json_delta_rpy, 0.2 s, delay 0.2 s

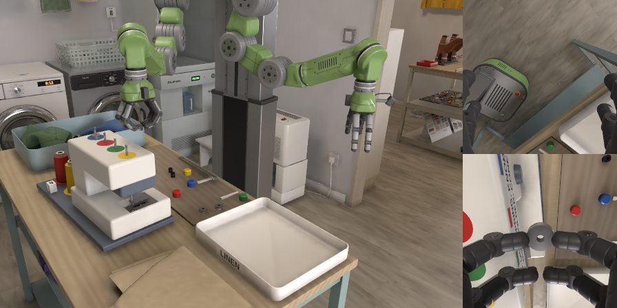R 501 122 1029, 0 0 -100, -99 15 0, 19, tips 19 -17 131, 18 19 131, -18 10 127, -18 -10 127. L 47 587 998, 0 0 -100, 84 55 0, 126, tips 18 74 147, 18 -74 147, -18 -74 147, -18 74 147. Base. Camera 1152 1040 1422, -70 -60 -39, -66 75 1

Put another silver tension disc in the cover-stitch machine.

{"right": {"position": {"x": 34.9, "y": -5.0, "z": 2.4}, "grip": 0.03, "thumb": {"thumb_x": 0.0, "thumb_y": 1.0, "thumb_z": -0.1}, "index": {"index_x": 0.0, "index_y": -2.1, "index_z": -1.1}, "middle": {"middle_x": 0.0, "middle_y": -1.9, "middle_z": -0.7}, "ring": {"ring_x": 0.0, "ring_y": 1.6, "ring_z": -0.9}}, "left": {"position": {"x": 0.3, "y": 0.1, "z": -0.1}}}
